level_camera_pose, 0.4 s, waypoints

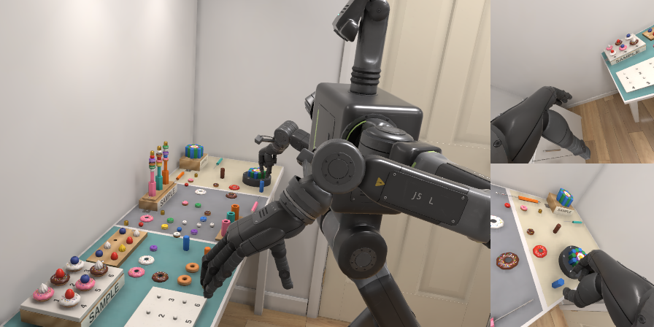R 121 621 1650, 0 100 0, -42 0 91, 12, tips 15 28 124, 15 66 125, 7 44 74, -10 40 66, -21 39 60. L 33 390 575, 0 100 0, 100 0 8, 96, tips 15 12 123, 21 -106 124, 4 -106 125, -13 -107 122, -28 -104 102. Base. Camera 1503, 2 33 94, 100 -7 0
R530655663500600500458500591012t500500500i500500500m500500500r500500500l500500500 L508598394500600500600500508096t500500500i500500500m500500500r500500500l500500500 B500500500

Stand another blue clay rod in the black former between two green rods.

R529661663500600500457500590015t500497500i500502500r500500499
